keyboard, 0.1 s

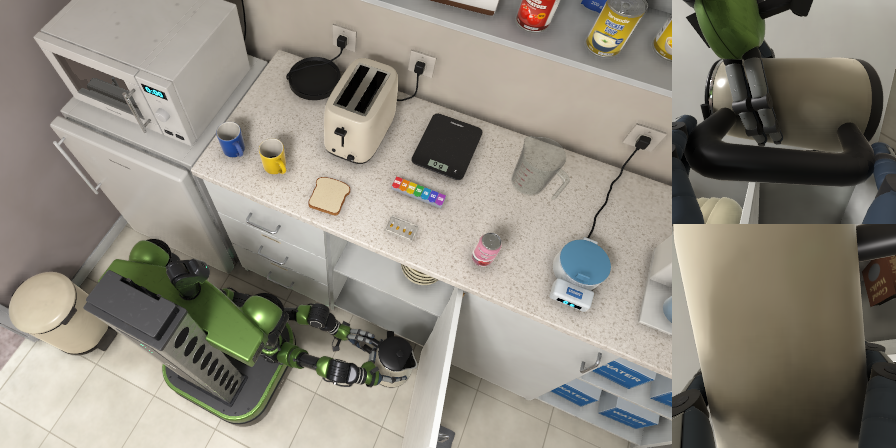R 186 1967 442, 74 41 53, -55 -7 83, 126, tips 0 -79 143, 12 77 144, -12 78 143. L 104 1978 504, 91 8 -41, -8 100 3, 126, tips 0 96 131, 12 -93 135, -12 -92 134. Camera 2430, -1 88 47, 100 1 0

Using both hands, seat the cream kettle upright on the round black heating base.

R> r6 x2 L> r7
